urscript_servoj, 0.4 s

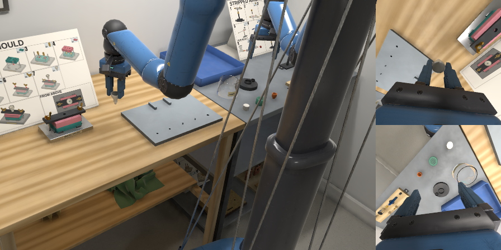R joints 15 12 99 0 -111 2, 486 -325 198, 0 0 -100, 30 96 0, 94. L joints 13 7 95 0 -102 -60, 468 304 138, 0 0 -100, 74 68 0, 31. Torso joints 845. Base. Camera -693 681 844, 71 -42 -56, -45 -89 10
servoj([0.2651, 0.2059, 1.7326, 0.0051, -1.9391, 0.0371]) # right
rq_move(0) # right
servoj([0.2250, 0.1188, 1.6563, 0.0026, -1.7782, -1.0520]) # left
rq_move(170) # left
set_torso([0.845])
set_base([0.000, 0.000, 0.0000])

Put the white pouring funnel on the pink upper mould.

servoj([0.4279, 0.2586, 1.4836, -0.0041, -1.7421, -1.2552]) # left
rq_move(255) # left
set_base([0.000, 0.000, 0.0002])
